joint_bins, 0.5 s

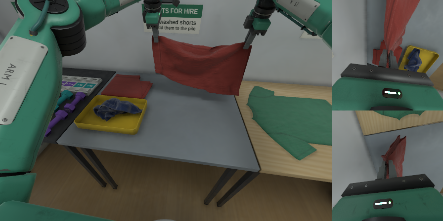R joints 111 17 -99 37 -80 90 -73, 836 -249 1135, 25 1 -97, -97 -2 -25, 8. L joints 117 8 -118 35 -62 85 -66, 833 163 1146, 27 0 -96, -96 -2 -27, 7. Torso joints 547. Base. Head 9 43. Camera 139 12 1343, 72 11 -69, 15 -99 0

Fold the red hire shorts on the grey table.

129 115 129 100 127 127 115 19 124 113 130 91 127 136 112 18 128 128 128 128 128 128
